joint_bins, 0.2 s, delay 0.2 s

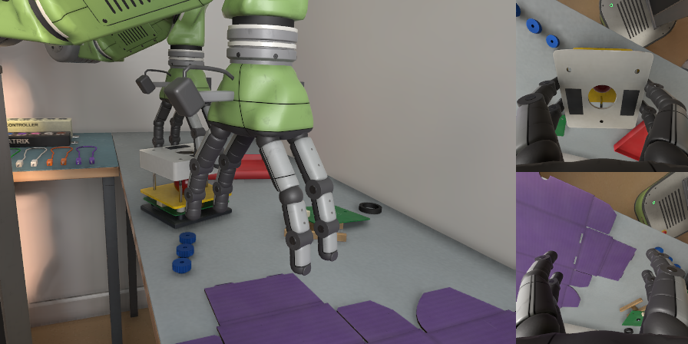R joints 0 11 26 69 130 134 -18, 548 -196 122, 0 0 -100, -85 52 0, 126, tips 19 -73 147, 18 73 147, -18 73 147, -18 -73 147. L joints -19 -33 45 96 52 -137 39, 347 104 110, 0 0 -100, -85 53 0, 110, tips 18 64 147, 18 -63 147, -18 -63 147, -18 63 147. Torso joints 776. Base. Camera 632 -545 270, -22 94 -26, 97 24 4

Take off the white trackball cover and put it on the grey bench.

107 113 131 143 123 134 145 255 128 128 128 128 128 128 128 128 128 128 128 128 156 139 127 120 132 123 104 193 128 128 128 128 128 128 128 128 128 128 128 128 128 128 128 128
